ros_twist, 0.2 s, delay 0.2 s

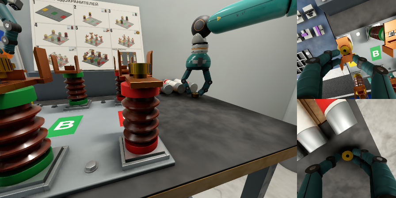R 514 -435 30, 0 -1 -100, -64 -77 1, 27, tips 0 -23 146, 12 22 147, -12 22 147. L 614 136 178, -1 0 -100, -52 -85 0, 27, tips 0 22 145, 12 -23 147, -12 -21 146. Base. Camera 180 -43 141, 85 -44 -30, -46 -89 0

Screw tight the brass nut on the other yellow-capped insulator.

right_twist: {linear: {x: 0.000, y: 0.000, z: 0.000}, angular: {x: 0.00, y: 0.00, z: 0.00}}
right_gripper: {position: 0.004}
right_thumb: {thumb_x: 0.000, thumb_y: 0.007, thumb_z: 0.000}
right_index: {index_x: 0.000, index_y: -0.011, index_z: 0.000}
right_middle: {middle_x: 0.000, middle_y: -0.013, middle_z: 0.000}
left_twist: {linear: {x: -0.141, y: 0.025, z: 0.035}, angular: {x: 0.02, y: 0.02, z: 2.04}}
left_gripper: {position: 0.031}
left_thumb: {thumb_x: 0.000, thumb_y: 0.000, thumb_z: 0.000}
left_index: {index_x: 0.000, index_y: 0.000, index_z: 0.000}
left_middle: {middle_x: 0.000, middle_y: 0.000, middle_z: 0.000}
cmd_vel: {linear: {x: 0.000, y: 0.000}, angular: {z: 0.00}}
